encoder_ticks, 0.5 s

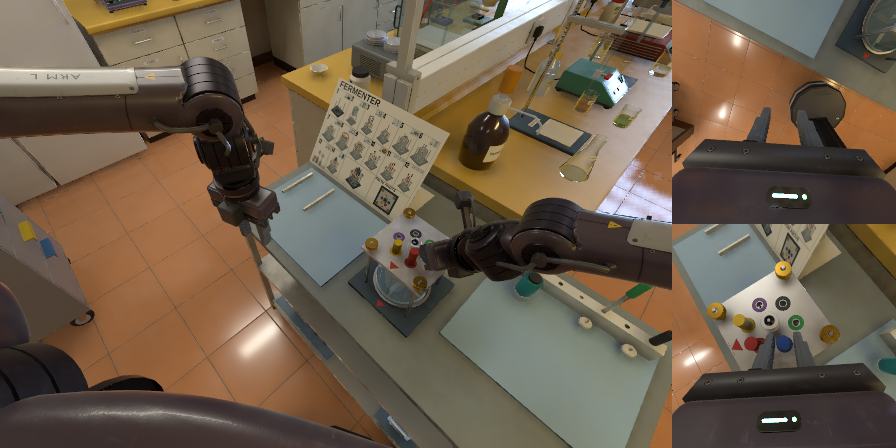R joints 98 38 -120 110 -35 -23 121, 536 -61 209, 49 30 -82, 53 -85 0, 26. L joints 120 59 -125 115 -76 10 -48, 430 279 271, 0 0 -100, -19 -98 0, 37. Torso joints 825. Base. Camera 129 23 750, 60 18 -78, 29 -96 0
3164,2481,685,3299,1649,1788,3429,26,3413,2717,629,3359,1188,2161,1506,37,825,0,0,2048

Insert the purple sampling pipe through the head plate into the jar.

3226,2495,705,3333,1590,1824,3474,26,3415,2717,630,3360,1186,2162,1506,37,824,0,0,2048
